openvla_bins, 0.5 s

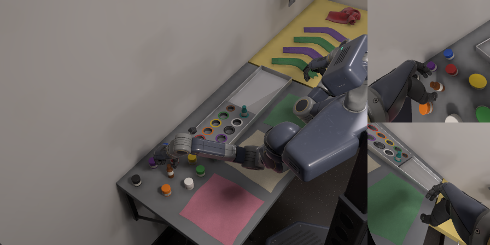R 597 -192 1796, 11 68 72, -78 -39 48, 46, tips 15 16 124, 24 77 125, 7 77 125, -10 40 66, -22 39 59. L -65 172 1668, 11 68 72, 81 35 -46, 50, tips 15 -14 124, 24 -79 126, 6 -79 125, -10 -40 66, -22 -39 60. Base. Camera 2207, -11 -68 -72

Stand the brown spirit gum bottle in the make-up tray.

128 128 128 128 128 128 124 128 128 128 128 128 128 128 128 128 128 128 128 128 128 128 130 139 140 128 128 128 133 128 128 128 128 128 128 128 128 128 128 128 128 128 128 128 128 128 128
